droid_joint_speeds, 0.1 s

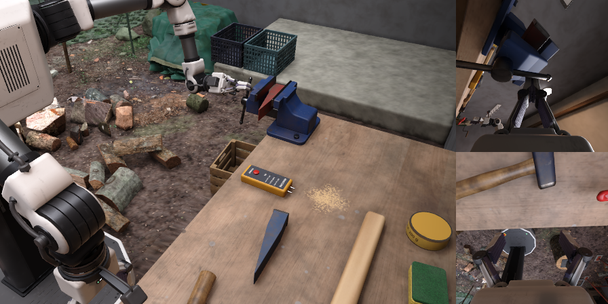R joints 121 0 68 0 -53 0, 679 -248 999, 0 0 -100, 0 -100 0, 96. L joints 110 73 98 101 -87 -59, 501 572 980, 96 -12 25, -13 61 78, 0. Torso joints 704. Camera 1018 -436 1583, -39 69 -61, 86 50 1

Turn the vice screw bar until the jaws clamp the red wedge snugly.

[-0.01, -0.01, -0.02, 0.00, -0.01, 0.01, 0.00, -0.30, -0.12, -0.26, 0.53, 0.10, 0.20, 1.00, 0.000]
